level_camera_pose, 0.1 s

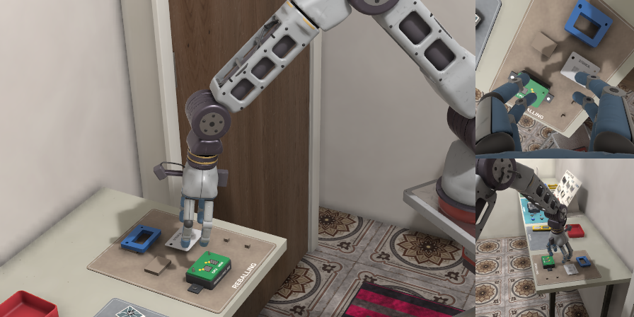R -121 896 1301, -17 99 -3, -10 1 100, 71, tips 18 -47 147, 18 40 147, -18 39 147, -18 -40 147. Camera 970, -2 49 87, 100 4 0
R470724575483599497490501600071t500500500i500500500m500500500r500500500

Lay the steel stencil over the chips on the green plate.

R469724578487599495474501597059t500508500i500495500m500495500r500508500
